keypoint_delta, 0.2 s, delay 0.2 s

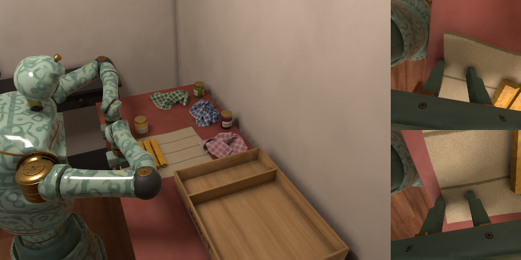R -276 892 899, 0 100 0, 93 0 36, 37. L -338 892 1069, 0 100 -1, 94 0 35, 36. Base. Camera 906, 0 60 80, 100 1 0

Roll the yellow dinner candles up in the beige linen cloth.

R504502502509500502498498498 L505501503496501498505501501 B500500500
